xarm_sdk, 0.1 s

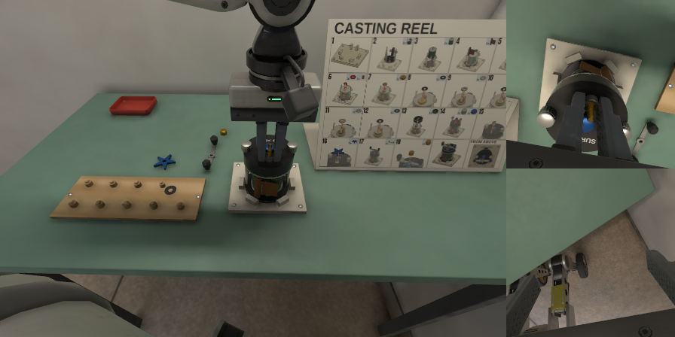R 400 -357 1075, 0 0 -100, 0 -100 0, 110. L 372 103 974, 0 0 -100, -34 94 0, 14. Base. Head 22 45. Camera 115 30 1204, 65 26 -71, 37 -93 0
right.set_servo_cartesian([400.1, -356.8, 1075.1, -180.0, 0.0, 0.0])
right.set_gripper_position(850)
left.set_servo_cartesian([371.8, 103.3, 973.9, -179.9, 0.3, -159.9])
left.set_gripper_position(106)
base.move(0.0, 0.0, 0.0)
head.move(21.7, 45.3)

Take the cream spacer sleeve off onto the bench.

left.set_servo_cartesian([371.8, 103.3, 976.9, -179.9, 0.3, -159.9])
left.set_gripper_position(3)
base.move(-0.2, 0.0, 0.0)
